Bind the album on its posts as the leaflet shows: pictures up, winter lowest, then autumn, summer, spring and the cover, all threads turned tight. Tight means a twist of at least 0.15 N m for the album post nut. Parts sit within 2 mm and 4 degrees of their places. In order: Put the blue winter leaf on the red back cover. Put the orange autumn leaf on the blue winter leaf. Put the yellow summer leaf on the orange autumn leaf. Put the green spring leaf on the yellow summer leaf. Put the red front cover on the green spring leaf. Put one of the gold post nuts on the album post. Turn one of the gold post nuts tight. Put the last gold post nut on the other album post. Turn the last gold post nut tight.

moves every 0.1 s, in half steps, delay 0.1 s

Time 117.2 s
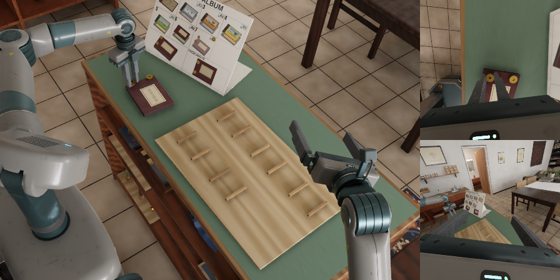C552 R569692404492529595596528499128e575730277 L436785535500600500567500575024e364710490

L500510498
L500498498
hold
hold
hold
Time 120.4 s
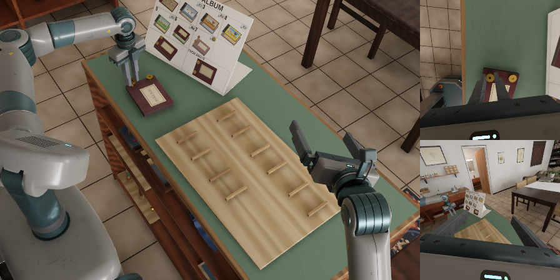C552 R569692404492529595596528500128e575730277 L437783535500600500567500575024e364710490

L498510500
L500510498
L500512498
L500510496
L498508496
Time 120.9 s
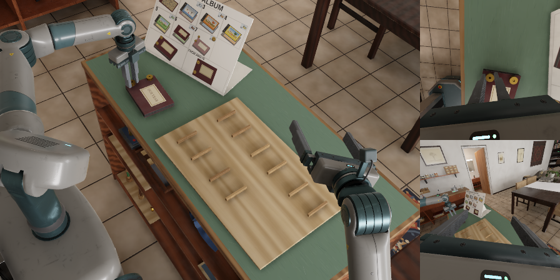C552 R569692404492529595596528499128e575730277 L436786535500600500567500575024e364710490

hold
hold
L500496498
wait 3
L500500498500544500508
L500502498500590500500
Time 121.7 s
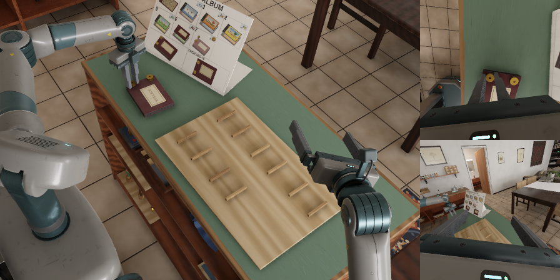C552 R569692404492529595596528500128e575730277 L436787535500600500567500575024e364711490

L498502498502626500500
L498502498502638500500
L498502498500640500500
L498502498500642500500
L500502498500642500500e508496504
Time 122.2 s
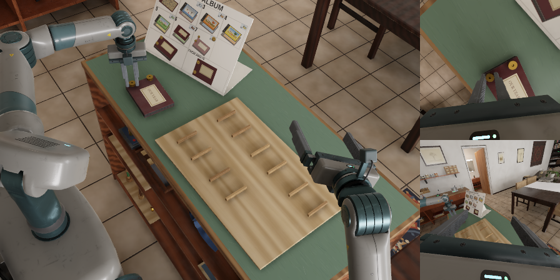C552 R569692403492529596596528500128e575730277 L436787535500600500600500506024e364711490

L500502498500642500500
L500502498500642500500
L500502498500642500500
L498502498500642500500
L498502498500642500500
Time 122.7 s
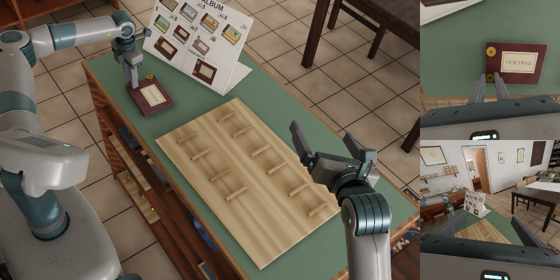C552 R569692403492529596596528500128e575730277 L436787535500600500558500418024e364711490

L498502498500642500500
L500502498500642500500
L500502496500642500500e508496504
L500502496500642500500
L500502496500642500500
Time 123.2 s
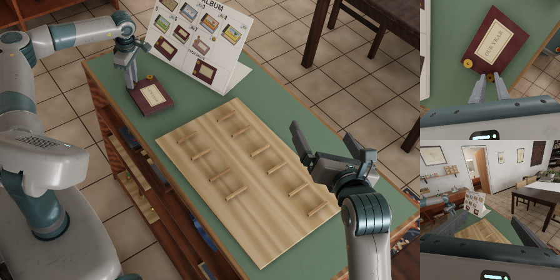C552 R569692403492529595596528500128e575730277 L436787535500600500461500408024e364711490

L498502496500642500500
L498502496500642500500
L498502496500642500500
L498502496500642500500
L500502498500642500500
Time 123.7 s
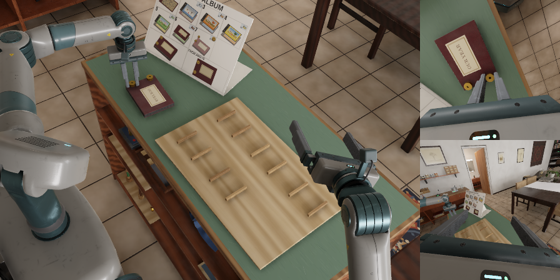C552 R569692404492529595596528500128e575730277 L436787535500600500401500484024e364711490

L500502498500642500500e506498502
L500502496502636500500
L500502496502598500500
hold
L498502496500520500500
